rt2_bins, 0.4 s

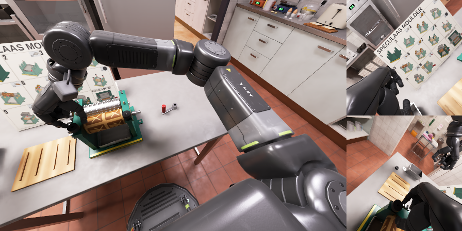R 427 147 960, 0 0 -100, 2 100 0, 19, tips 16 23 125, 15 72 126, 7 44 74, -10 40 66, -22 39 59. L 514 418 1013, 0 0 -100, -98 19 0, 17, tips 17 -24 106, 17 -69 107, 6 -44 74, -10 -40 66, -21 -40 59. Base. Camera 140 -31 1267, 53 -29 -80, -40 -91 6

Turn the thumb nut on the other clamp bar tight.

0 102 120 128 128 128 128 204 128 128 128 128 128 128 128 128 128 128 128 128 128 128 128 127 128 128 128 128 128 208 128 128 128 128 128 128 128 128 128 128 128 128 128 128 128 128 128 128
